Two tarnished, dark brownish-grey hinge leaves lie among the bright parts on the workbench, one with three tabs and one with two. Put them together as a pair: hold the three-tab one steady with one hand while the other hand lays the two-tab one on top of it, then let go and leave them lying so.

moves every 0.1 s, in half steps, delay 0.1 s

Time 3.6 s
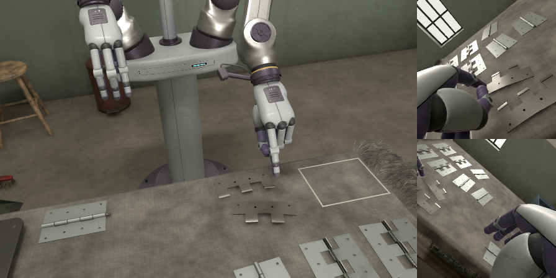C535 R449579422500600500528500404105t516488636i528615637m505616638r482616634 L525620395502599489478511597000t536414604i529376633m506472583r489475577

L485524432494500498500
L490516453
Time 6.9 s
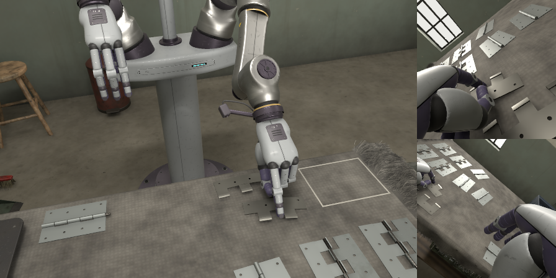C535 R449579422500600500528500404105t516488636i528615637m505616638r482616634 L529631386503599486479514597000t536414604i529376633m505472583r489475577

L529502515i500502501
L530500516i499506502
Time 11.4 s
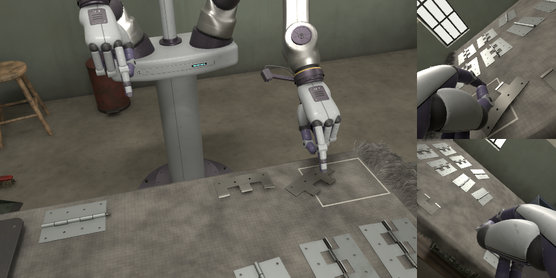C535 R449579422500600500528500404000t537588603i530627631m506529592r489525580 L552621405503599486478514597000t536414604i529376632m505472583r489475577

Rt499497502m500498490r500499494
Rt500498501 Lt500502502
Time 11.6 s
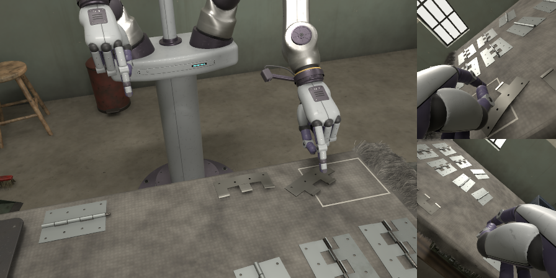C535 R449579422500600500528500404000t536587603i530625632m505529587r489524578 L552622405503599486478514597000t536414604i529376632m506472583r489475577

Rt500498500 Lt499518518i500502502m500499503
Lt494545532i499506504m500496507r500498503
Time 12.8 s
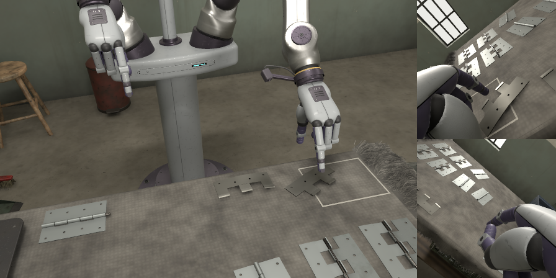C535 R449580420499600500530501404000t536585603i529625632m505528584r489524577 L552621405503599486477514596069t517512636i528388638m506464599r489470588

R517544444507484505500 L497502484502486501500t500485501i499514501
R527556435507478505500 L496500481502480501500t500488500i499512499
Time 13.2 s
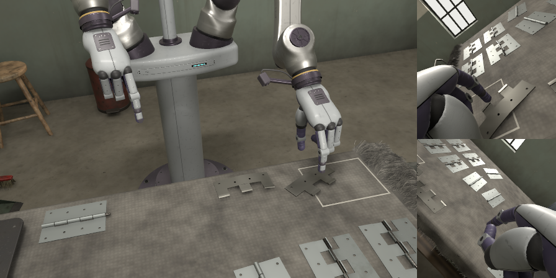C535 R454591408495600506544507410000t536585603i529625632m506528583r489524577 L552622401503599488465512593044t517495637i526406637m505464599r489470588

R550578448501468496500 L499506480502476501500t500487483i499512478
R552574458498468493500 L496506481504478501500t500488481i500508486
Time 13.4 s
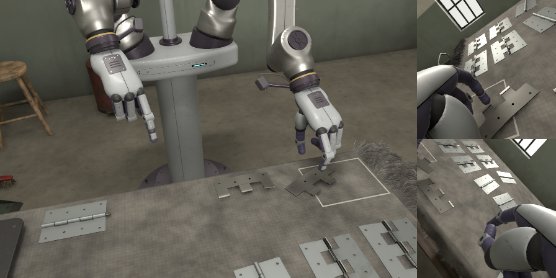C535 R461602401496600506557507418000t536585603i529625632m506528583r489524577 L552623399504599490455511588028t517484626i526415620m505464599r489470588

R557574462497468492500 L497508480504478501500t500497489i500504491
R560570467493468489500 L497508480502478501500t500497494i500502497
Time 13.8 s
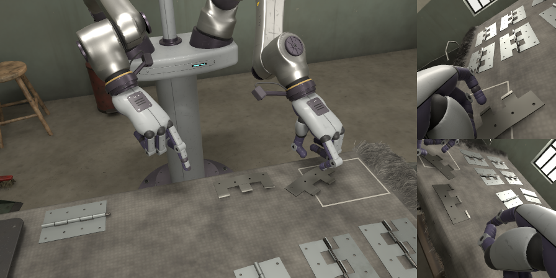C535 R473615394502600502573500432000t536585603i529625632m505528583r489524577 L551624395503600492442508581023t517480617i526418615m505464599r489470588

R552554481486474486500 L498512482503482499500t500499499i500499500m500499500r500499500
R544544485487480489500 L497510486502486501500t500494498i500504498m500501498r500500498
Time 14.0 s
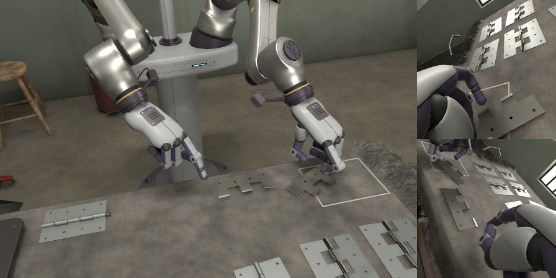C535 R479621392507600497579493440000t536585603i529625632m505528583r489524577 L551626393504600494437507577019t517478617i526420613m505464597r489470587

R531530491490486492500 L499506491500488500500t500500499i500498501m500499502r500499502
R519520494494490493500 L498504493501492498500m500500501r500500501
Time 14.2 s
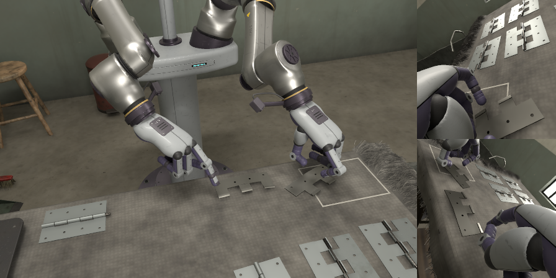C535 R483625391510599494582489444000t536585603i529625632m505528583r489524577 L551627392503600494433507574017t517476616i526421613m505464597r489469587

R508510497495496496500
hold
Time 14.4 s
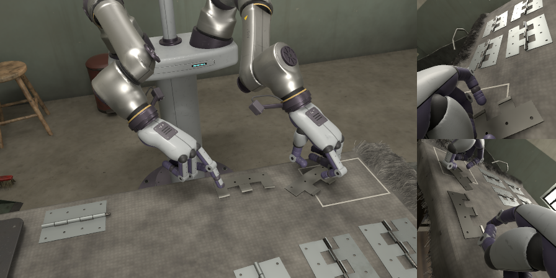C535 R484626390511599492583486446000t536585603i529625632m506528583r489524577 L550627392504600495432507573020t517478616i526419614m505464598r489469588

hold
hold
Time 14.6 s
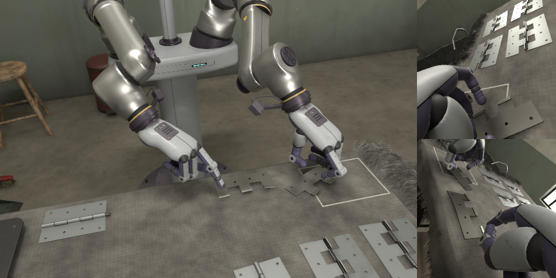C535 R484626390512599492583486446000t536585603i529625632m506528583r489524577 L550627392504600494432507573020t517478616i526419614m506464598r489469588

R503508499 L499508502
R505518498 L499518504
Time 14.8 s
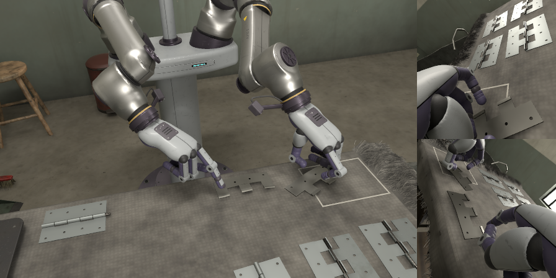C535 R485627390512599492583486446000t536585603i529625632m505528583r489524577 L550628392504600494432507573020t517478616i526419614m506464598r489469588

R505522498 L499522504
R504522500 L499522504
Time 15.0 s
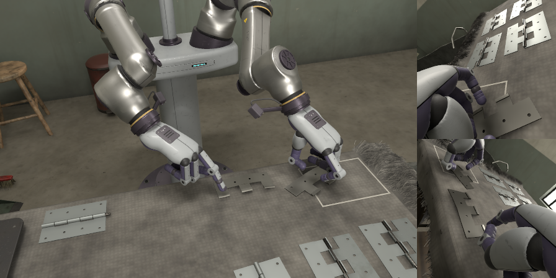C535 R485629390512599492583486446000t536585603i529625632m505528583r489524577 L550630392504600494432507573020t517478616i526419614m506464598r489469588

R503516499 L499516502
R500514500 L500514500
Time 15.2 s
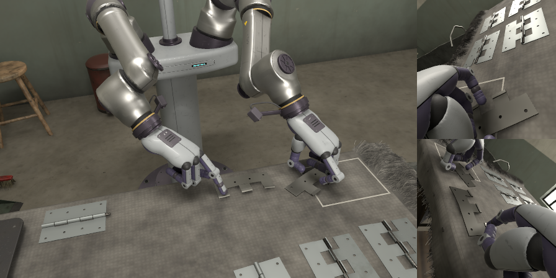C535 R485631390512599492583486446000t536585603i529625632m505528583r489524577 L550632392504600494432507573020t517478616i526419614m505464598r489469588

R498510499 L500510500
R500510500i500499501 L500510500
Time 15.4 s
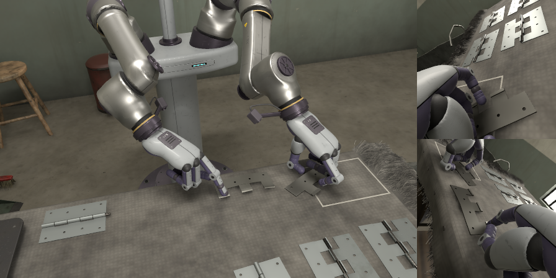C535 R485632390512599492583485446000t536585603i530626632m505528583r489524577 L550632392504600494432507573020t517478616i526419614m505464598r489469588

R500510500502500501500i500498501
Ri500497501
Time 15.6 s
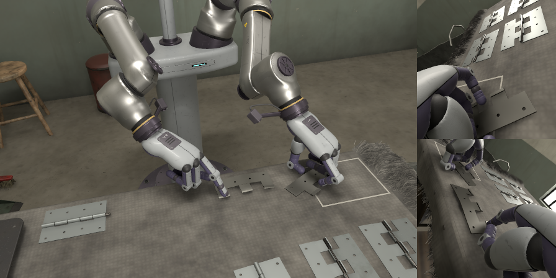C535 R485632390513599492583485446000t536585603i530626632m505528583r489524577 L550632392504600494432507573020t517478616i526419614m505464598r489469588

Ri500497501
hold
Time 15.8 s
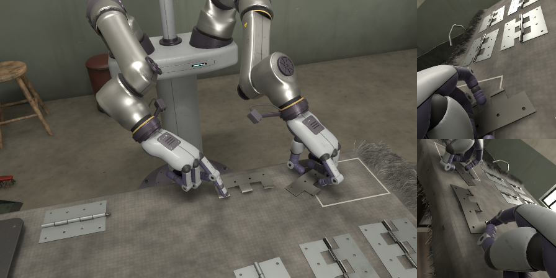C535 R485632390513599492583485446000t536585603i530626632m505528583r489524577 L550632392504600494432507573020t517478616i526419614m505464598r489469588

Ri500496502 Lt501498499i500503500
R499506502 L502506501t500496498i499505500
R499504502 L503502499
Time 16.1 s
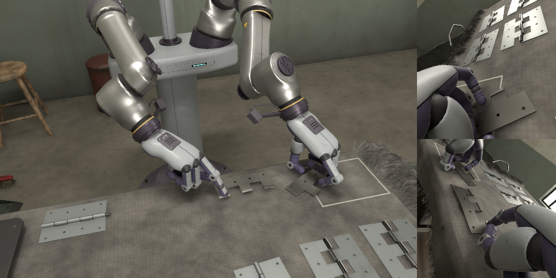C535 R485632390513599492583484446000t536585603i530625632m506528583r489524577 L550632393504600495432506573015t517475614i526422614m505464598r489469588

Ri500496502 L503500499t500496498i499505500
Lt500496499i499505500
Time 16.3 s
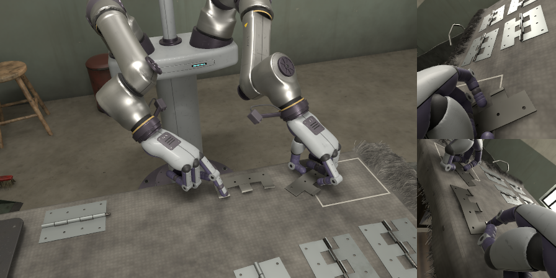C535 R485632390513599492583485446000t536585603i529625632m506528583r489524577 L550632393504600495432507573012t517473613i525425614m506464598r489469588

Ri500496502 Lt500496499i499505500
Lt500499500i499505500
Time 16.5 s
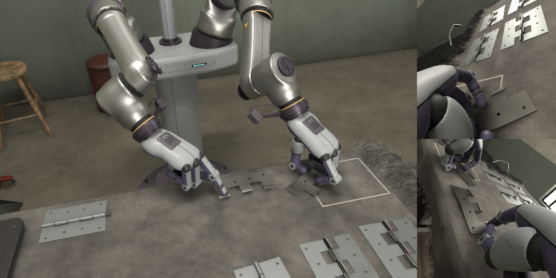C535 R485632390513599492583485446000t536585603i529625633m505528583r489524577 L550632393504600494432507573009t517472613i525427615m505464598r489469588

Li500501499
Lt501498499i500502498m500501497r500501497
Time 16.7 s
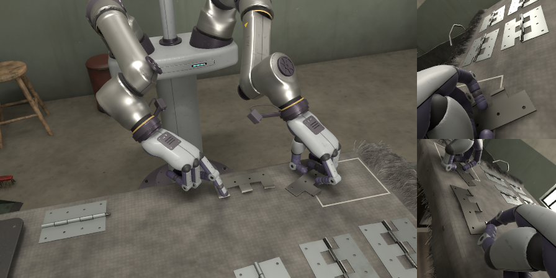C535 R485632390513599492583485446000t536585603i529625633m505528583r489524577 L550632392504600494432507573009t517472614i525429614m505464598r489469588

Lt501497499m500502495r500502495
Ri500497501 Lt501496499i500503499m500502495
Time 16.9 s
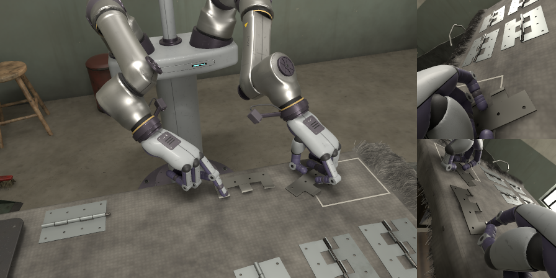C535 R485632390513599492583485446000t536585603i529625633m505528583r489524577 L550632392504600494432507573008t517471613i525429613m505464596r489470586

Lt500497499m500502495r500501495
L500498500m500502495r500501495
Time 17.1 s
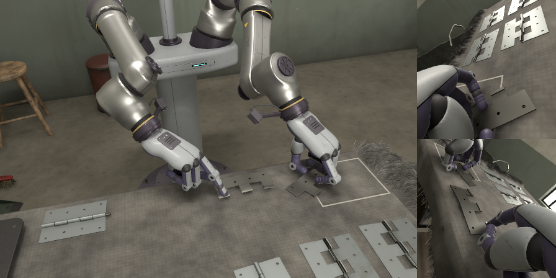C535 R485632390513599492583485446000t536585603i529625632m505528583r489524577 L550632392504600494432507573007t517471613i525428614m505466592r489471582

Ri500496501 Lm500502495r500501495
L500498500m500502495r500501495
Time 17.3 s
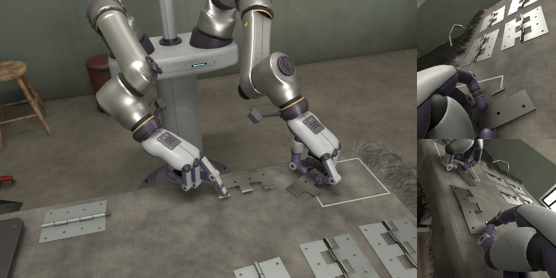C535 R485632390513599492583485446000t536585603i529625632m505528583r489524577 L550632393504600494432507573006t517471613i525428614m506467589r489472579

Li500504498m500501495r500501495
Ri500495502 L501496498
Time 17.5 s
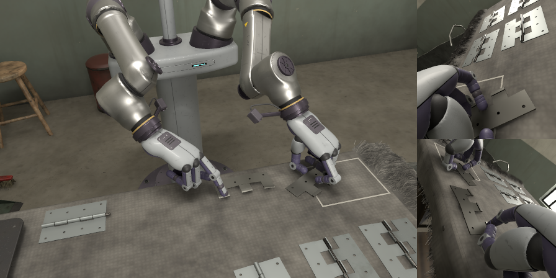C535 R485632390513599492583485446000t536585603i529625632m506528583r489524577 L550632393504600494432507573006t517470613i525428614m506468587r489472577

Ri499494502 Lm500500496r500500496
Ri499494503
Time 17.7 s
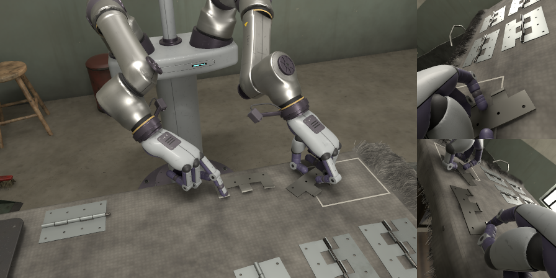C535 R485632390513599492583485446000t536585603i529624632m506528583r489524577 L550631392504600494432507573006t517470613i525428614m506468585r489473575

L500498500
Ri499494503 L500494500
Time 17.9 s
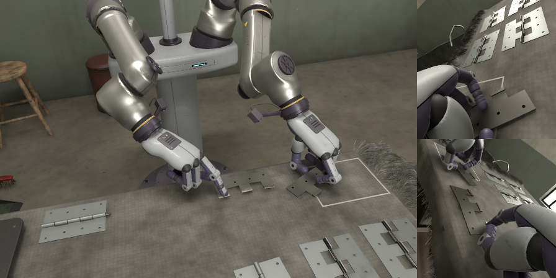C535 R486632390513599492583485446000t536585603i529624633m506528583r489524577 L550631392504600494432507573006t517470613i525428614m505468583r489472573

Ri500495502 L500492500
L500488500
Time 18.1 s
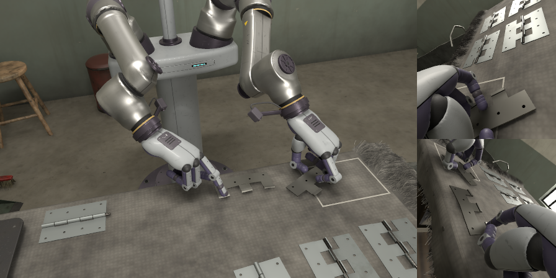C535 R486631390513599492583485446000t536585603i529624633m505528583r489524577 L550631392504600494432507573006t517470613i525428614m506468583r489472573

L497482501
L491474501500504500500
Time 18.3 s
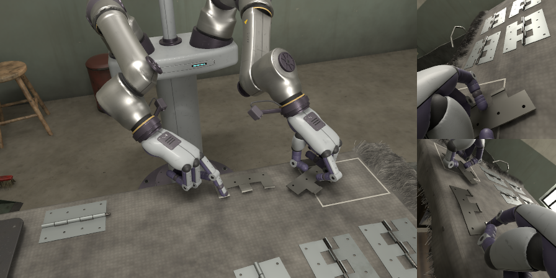C535 R486631390513599492583485446000t536585603i529624633m505528583r489524577 L550629392504600494432507573006t517470613i525428614m506468583r489472573

L480474503500508500500
L460480504500514500500
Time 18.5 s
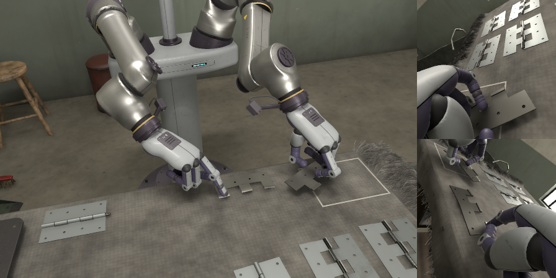C535 R486631390513599492583485446000t536585603i529624633m506528583r489524577 L548626393504600494434507575006t517470613i525428614m505468583r489472573

L442490506500520500500
L431498508500524500500
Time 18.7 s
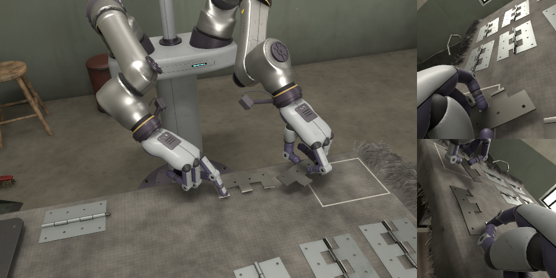C535 R486631390513599492583485446000t536585603i529624633m505528583r489524577 L540625394504600494442507581006t517470613i525428614m505468583r489472573

L422500509499526502500
Ri500496502 L417504509501528503500
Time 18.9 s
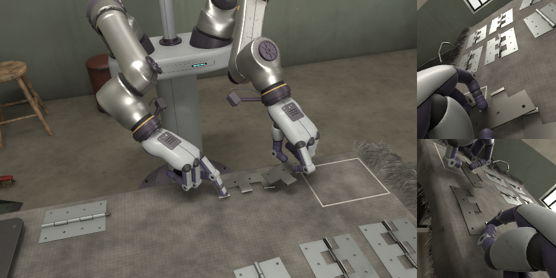C535 R486631390513599492583485446000t536585603i529624633m506528583r489524577 L531625395503600493450507586006t517470613i525428614m505468583r489472573

L424506510501528503500
L430508510499524502500
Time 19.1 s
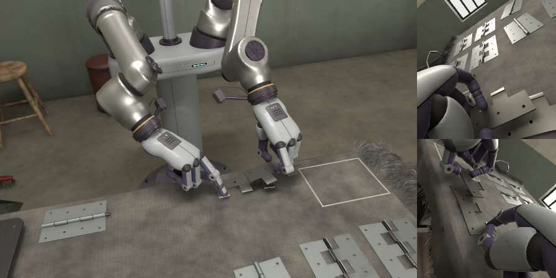C535 R485632390513599492583485446000t536585603i529624633m506528583r489524577 L525625396502600494457507590006t517470613i525428614m505468583r489472573

L446506507500520500500
Ri500496501 L462506505500514500500
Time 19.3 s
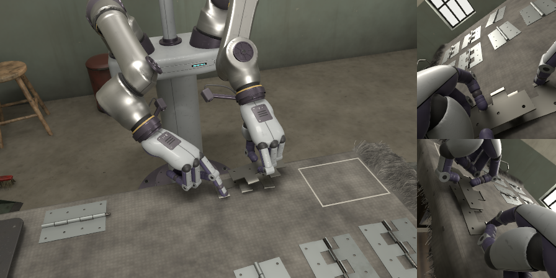C535 R486631390513599492583485446000t536585603i529624633m506528583r489524577 L519626397502600493464507593006t517470613i525428614m505468583r489472573

L473504505499510502500
L486502503
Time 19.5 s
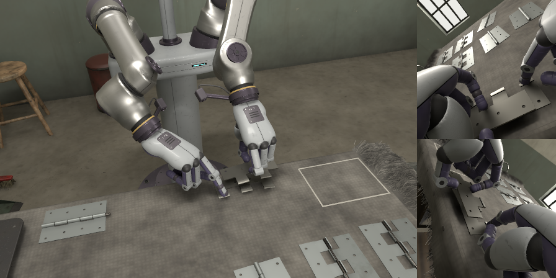C535 R486632390513599492583485446000t536585603i529624633m506528583r489524577 L516627397502600493468507594006t517470613i525428614m505468583r489472573

hold
L500500500502500501500
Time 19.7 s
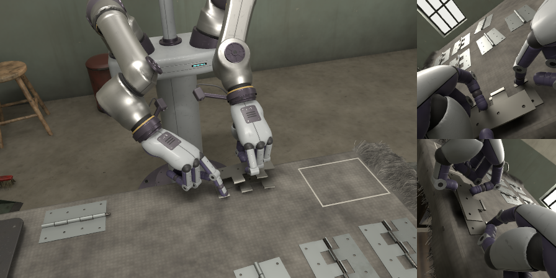C535 R486632390513599492583485446000t536585603i529624632m506528583r489524577 L515627397501600493468507595006t517470613i525428614m505468583r489472573

Ri500495502
hold
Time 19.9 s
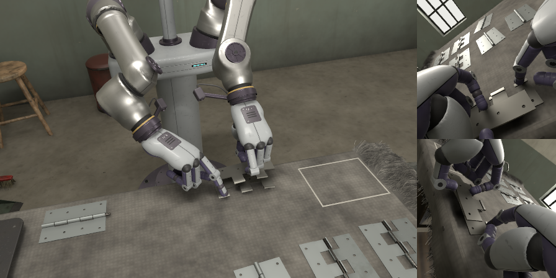C535 R485632390513599492583485446000t536585603i529624632m505528583r489524577 L515627397501600493469507595006t517470613i525428614m505468583r489472573

L501502498
R499504502 L498504493
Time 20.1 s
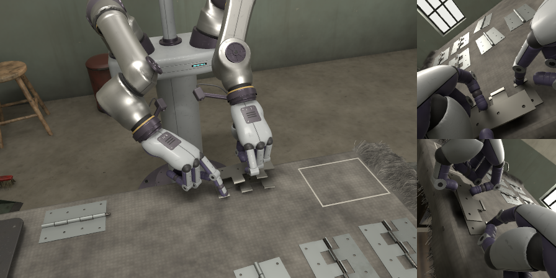C535 R486632390513599492583485446000t536585603i529624632m506528583r489524577 L515627397501600494468506595006t517470613i525428614m506468583r489472573

L495508490
L494512487
